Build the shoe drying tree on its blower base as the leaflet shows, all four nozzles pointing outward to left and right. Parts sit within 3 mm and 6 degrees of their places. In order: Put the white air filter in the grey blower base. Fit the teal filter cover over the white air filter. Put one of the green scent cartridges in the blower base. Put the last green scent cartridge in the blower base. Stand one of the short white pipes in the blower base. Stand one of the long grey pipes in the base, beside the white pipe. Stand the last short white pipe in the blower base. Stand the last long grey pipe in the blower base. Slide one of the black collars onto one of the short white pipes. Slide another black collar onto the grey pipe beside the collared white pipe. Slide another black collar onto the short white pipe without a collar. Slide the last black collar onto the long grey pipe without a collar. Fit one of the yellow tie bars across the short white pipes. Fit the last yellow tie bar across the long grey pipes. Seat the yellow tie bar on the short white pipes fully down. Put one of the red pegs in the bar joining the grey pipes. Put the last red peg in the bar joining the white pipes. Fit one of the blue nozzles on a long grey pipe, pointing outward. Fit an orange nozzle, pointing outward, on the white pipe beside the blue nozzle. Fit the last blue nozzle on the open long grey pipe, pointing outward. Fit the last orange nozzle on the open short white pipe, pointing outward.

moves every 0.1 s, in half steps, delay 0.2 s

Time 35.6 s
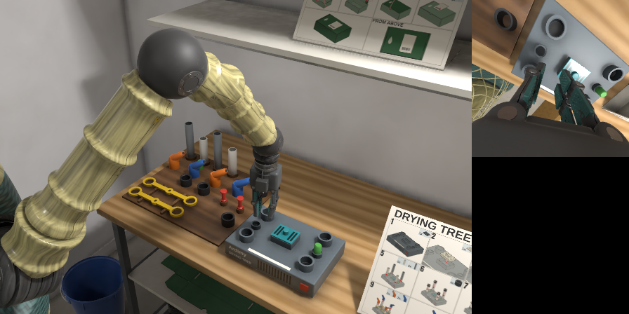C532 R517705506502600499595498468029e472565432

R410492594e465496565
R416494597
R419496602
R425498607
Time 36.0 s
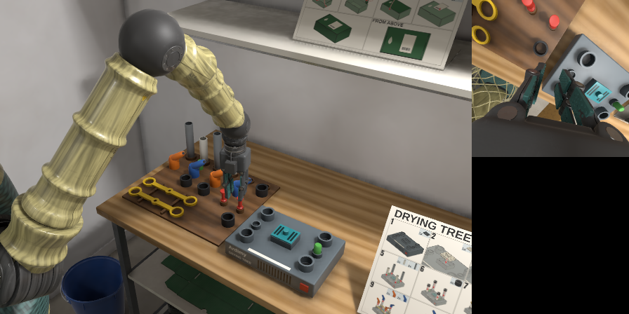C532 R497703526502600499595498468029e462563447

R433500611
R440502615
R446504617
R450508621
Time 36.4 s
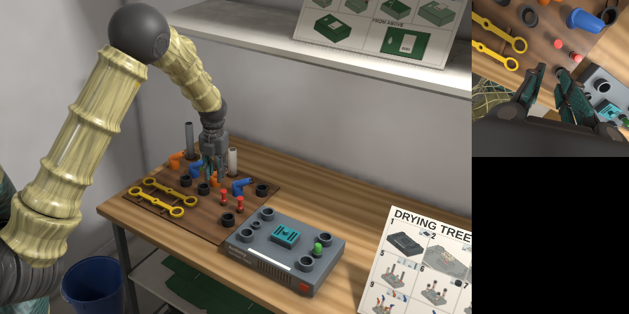C532 R481703549501600499595498468029e453566466

R458512622e483550583
R465516623
R472520624
R475526624
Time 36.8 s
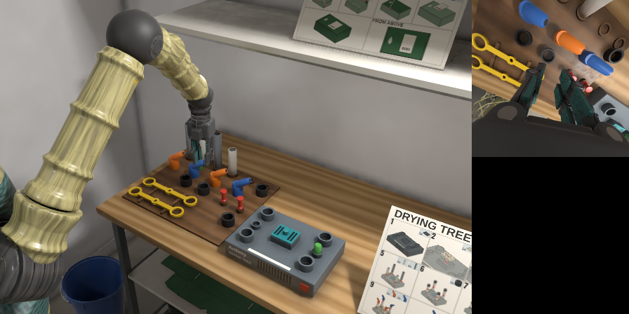C532 R471704575501600499595498468029e448577484

R481534616
R489542604
R494548583
R497552558
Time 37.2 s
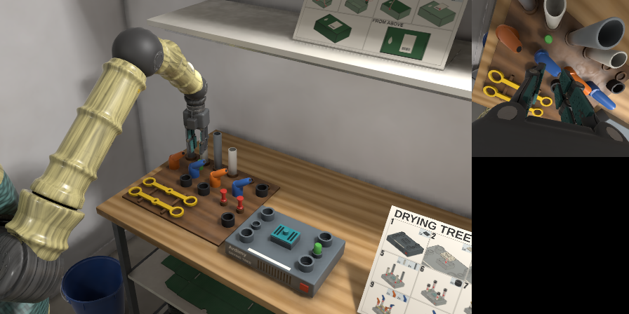C532 R466711601501600499595499469029e444594503

R501554530
R504550511
R503536503
R503522500
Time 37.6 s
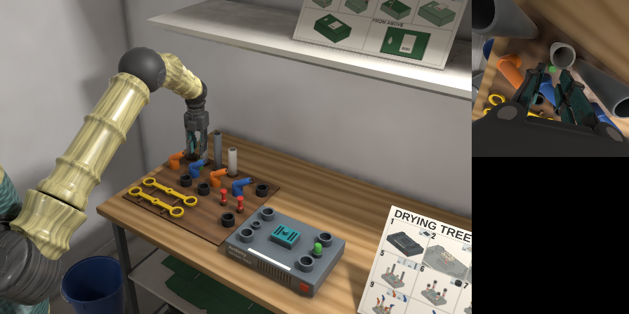C532 R465722612501600499595499469029e444605511

R501508498500500500500
hold
hold
hold
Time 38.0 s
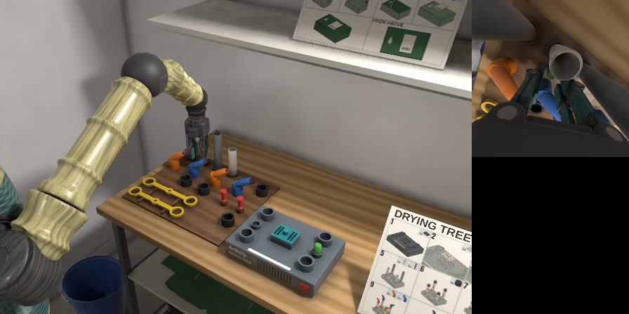C532 R465726612501600499595499469029e444607511

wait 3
R501500498
hold
R501500498
hold
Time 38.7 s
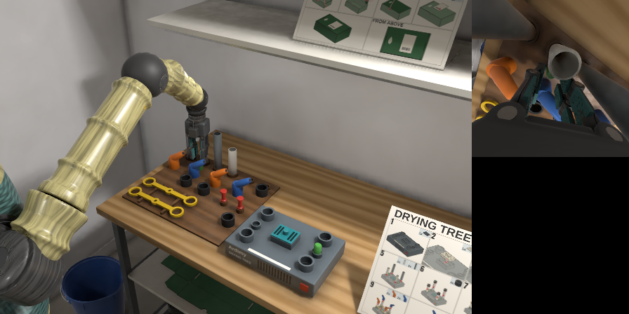C532 R465726612501600499595499469029e444607511

R500500500
R500500500500500500513
R500506500
R502514501
R502526501
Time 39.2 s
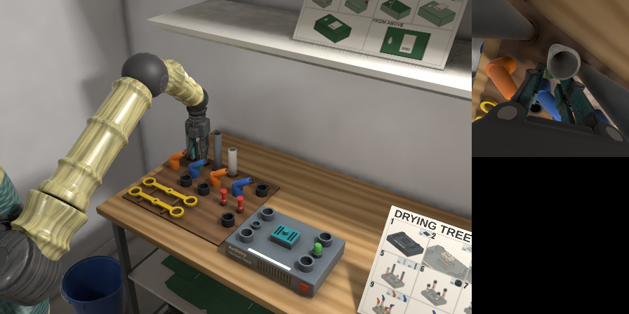C532 R465727612501600500595499469040e445607511

R500536500
R500536500
R500524500
R500512500
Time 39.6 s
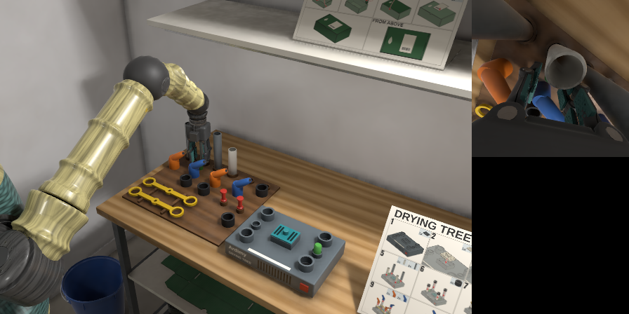C532 R466733612501600499595499469042e445611513

hold
hold
hold
hold
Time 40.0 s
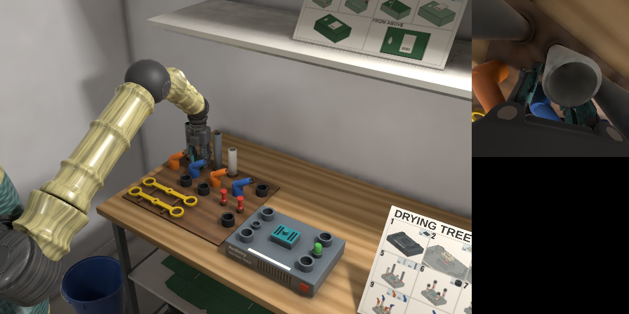C532 R466735612501600499595499469042e445612514

R500500500501500498470
hold
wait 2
R498496499
R498488499
